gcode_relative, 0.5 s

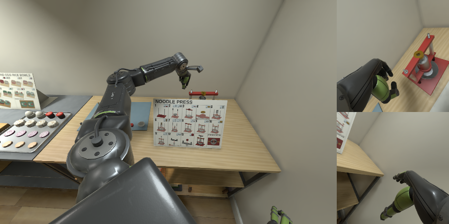R 368 -135 71, 58 0 -81, 81 -2 58, 96, tips 15 -12 123, 21 106 124, 4 106 125, -13 107 122, -28 104 102. L 575 509 260, 0 0 -100, -90 -44 0, 7, tips 18 -31 106, 18 -63 107, 7 -44 73, -10 -41 65, -21 -39 59. Base. Head 51 43. Camera 75 66 645, 46 57 -68, 78 -63 0

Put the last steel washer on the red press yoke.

T1 G91 G1 X-0.3 Y0.4 Z0.2
T2 G91 G1 X-100.7 Y56.8 Z-18.1 A-0.3 B0.1 C0.1 S4.8
T2 M100 (index) 0.2 1.2 0.1
T2 M100 (ring) 0.1 0.5 0.9
